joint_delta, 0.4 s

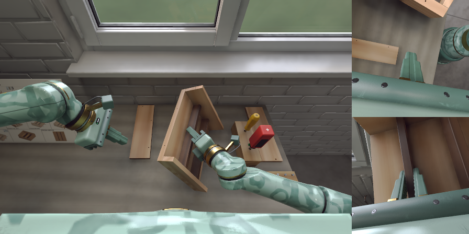R joints 18 38 -68 117 -20 -50 -28, 405 -57 184, 81 45 -38, -14 -48 -87, 14. L joints 67 65 -85 129 103 -66 -12, 331 161 264, 0 -50 -87, -100 0 0, 0. Torso joints 437. Base. Head 0 55. Camera 109 0 704, 57 0 -82, 0 -100 0

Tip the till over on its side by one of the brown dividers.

R350478622466148601792486 L500501500502498500501500 B500500500 E500500
